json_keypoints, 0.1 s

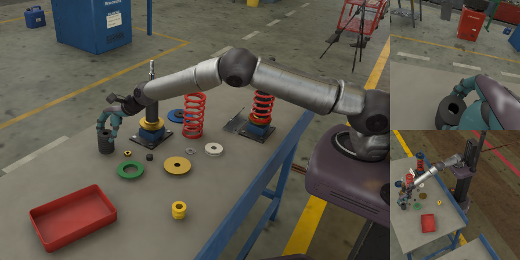R 822 180 812, 10 37 -93, 96 -26 0, 49, tips 14 15 124, 24 79 125, 6 79 125, -10 43 56, -22 42 51. Base. Camera 65 869 1502, 42 -72 -55, -84 -54 7
{"arm": {"points": [810.4, 136.5, 923.1, 788.8, 189.5, 812.1, 855.6, 171.2, 811.9], "thumb": [14.2, 14.7, 124.3], "index": [24.4, 78.7, 125.5], "middle": [6.5, 79.2, 125.3], "ring": [-9.9, 42.9, 56.2], "little": [-21.9, 41.6, 51.0]}, "base": [0.0, 0.0, 0.000]}

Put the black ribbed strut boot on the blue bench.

{"arm": {"points": [810.7, 135.9, 917.1, 796.2, 187.1, 806.1, 849.1, 172.5, 806.0], "thumb": [14.2, 18.7, 124.3], "index": [24.4, 76.7, 125.5], "middle": [6.5, 77.2, 125.3], "ring": [-10.2, 42.3, 56.0], "little": [-21.1, 40.9, 51.6]}, "base": [-0.1, 0.1, 0.000]}
